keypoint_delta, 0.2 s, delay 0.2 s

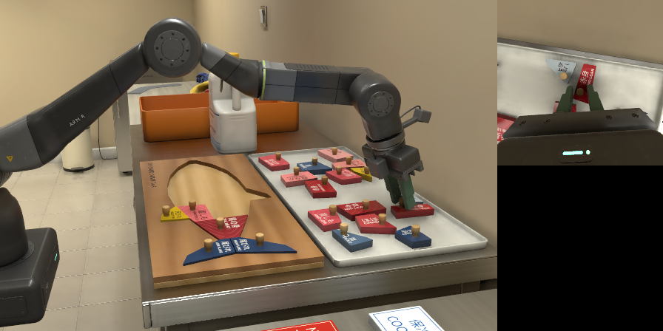R 293 382 986, 32 93 16, 46 0 -89, 27. Base. Camera 417, -1 30 95, 100 2 0

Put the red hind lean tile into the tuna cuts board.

R500500500512501476488501524 B500500500
